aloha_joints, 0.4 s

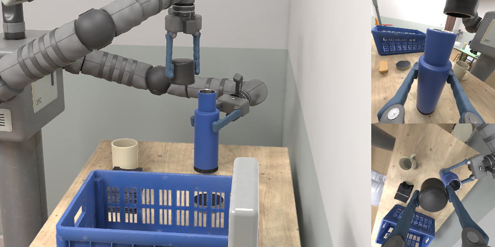R joints 118 7 -90 69 -111 130 -115, 527 21 1225, -1 0 -100, 74 67 -1, 71. L joints 70 16 -52 36 -99 137 -143, 591 59 1055, -49 -85 -18, -87 50 0, 70. Camera 880 -1697 1656, -19 93 -32, 98 20 0
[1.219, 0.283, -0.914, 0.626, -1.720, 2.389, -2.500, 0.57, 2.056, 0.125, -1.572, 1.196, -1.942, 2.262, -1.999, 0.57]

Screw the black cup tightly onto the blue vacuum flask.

[1.219, 0.282, -0.913, 0.626, -1.721, 2.388, -2.498, 0.49, 2.078, -0.120, -1.725, 0.718, -1.903, 2.277, -2.591, 0.49]
